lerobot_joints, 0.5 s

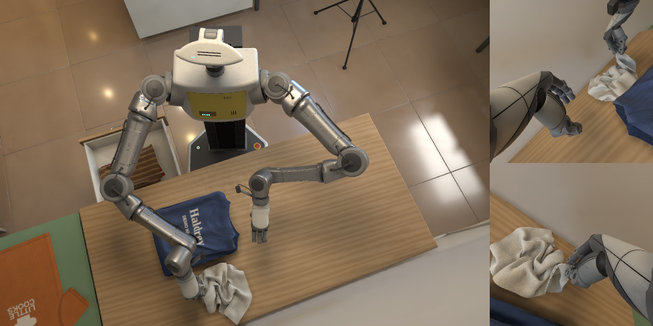R joints 70 37 -76 80 54 -55 52, 789 -107 934, -7 -2 -100, 96 26 -7, 0, tips 19 51 131, 25 62 135, 6 53 132, -11 56 132. L joints 77 59 -102 134 13 -79 113, 587 139 1001, 26 0 -97, -97 0 -26, 53, tips 13 -16 134, 25 -86 135, 6 -85 136, -11 -86 131. Torso joints 774. Base. Camera 804 83 2459, -33 1 -94, 3 100 0
{"right_j1.pos": 69.9, "right_j2.pos": 37.5, "right_j3.pos": -76.4, "right_j4.pos": 79.9, "right_j5.pos": 53.8, "right_j6.pos": -55.2, "right_j7.pos": 52.0, "right_grip.pos": 0, "right_thumb_x.pos": 18.9, "right_thumb_y.pos": 50.8, "right_thumb_z.pos": 130.7, "right_index_x.pos": 25.2, "right_index_y.pos": 62.3, "right_index_z.pos": 135.3, "right_middle_x.pos": 5.5, "right_middle_y.pos": 53.2, "right_middle_z.pos": 131.6, "right_ring_x.pos": -11.2, "right_ring_y.pos": 55.8, "right_ring_z.pos": 131.6, "left_j1.pos": 76.9, "left_j2.pos": 58.7, "left_j3.pos": -102.0, "left_j4.pos": 134.4, "left_j5.pos": 13.4, "left_j6.pos": -79.4, "left_j7.pos": 113.2, "left_grip.pos": 51, "left_thumb_x.pos": 12.9, "left_thumb_y.pos": -16.1, "left_thumb_z.pos": 134.4, "left_index_x.pos": 24.9, "left_index_y.pos": -85.5, "left_index_z.pos": 135.4, "left_middle_x.pos": 6.4, "left_middle_y.pos": -85.5, "left_middle_z.pos": 135.5, "left_ring_x.pos": -11.1, "left_ring_y.pos": -85.8, "left_ring_z.pos": 131.5, "t1.pos": 774.0, "forward.pos": 0.0, "left.pos": 0.0, "turn_left.pos": 0.0}

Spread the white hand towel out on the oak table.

{"right_j1.pos": 72.4, "right_j2.pos": 37.6, "right_j3.pos": -75.9, "right_j4.pos": 81.6, "right_j5.pos": 51.3, "right_j6.pos": -55.3, "right_j7.pos": 55.2, "right_grip.pos": 0, "right_thumb_x.pos": 20.8, "right_thumb_y.pos": 72.4, "right_thumb_z.pos": 118.8, "right_index_x.pos": 21.3, "right_index_y.pos": 41.6, "right_index_z.pos": 127.4, "right_middle_x.pos": 5.5, "right_middle_y.pos": 50.2, "right_middle_z.pos": 130.7, "right_ring_x.pos": -11.2, "right_ring_y.pos": 54.8, "right_ring_z.pos": 131.6, "left_j1.pos": 76.9, "left_j2.pos": 58.7, "left_j3.pos": -102.0, "left_j4.pos": 134.3, "left_j5.pos": 13.3, "left_j6.pos": -79.4, "left_j7.pos": 113.2, "left_grip.pos": 51, "left_thumb_x.pos": 13.0, "left_thumb_y.pos": -15.9, "left_thumb_z.pos": 134.4, "left_index_x.pos": 24.9, "left_index_y.pos": -85.7, "left_index_z.pos": 135.5, "left_middle_x.pos": 6.4, "left_middle_y.pos": -85.5, "left_middle_z.pos": 135.5, "left_ring_x.pos": -11.1, "left_ring_y.pos": -86.0, "left_ring_z.pos": 131.5, "t1.pos": 774.2, "forward.pos": 0.2, "left.pos": 0.2, "turn_left.pos": 0.0}
